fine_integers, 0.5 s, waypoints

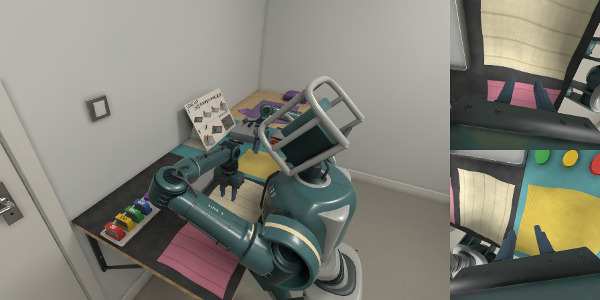R 327 -379 123, 4 33 -94, 45 -85 -28, 38. L 310 -37 97, -1 0 -100, -100 7 1, 38. Base. Camera 21 581 716, 38 -77 -51, -89 -46 2
32716,-37909,12267,-27439,-6399,-1643,3841,30981,-3727,9655,21400,-22934,-119,3799,0,0,0

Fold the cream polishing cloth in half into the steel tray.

32589,-26847,10582,-24748,-14608,-1794,3840,30987,-3716,9673,21397,-22936,-120,3799,7,-24,-1
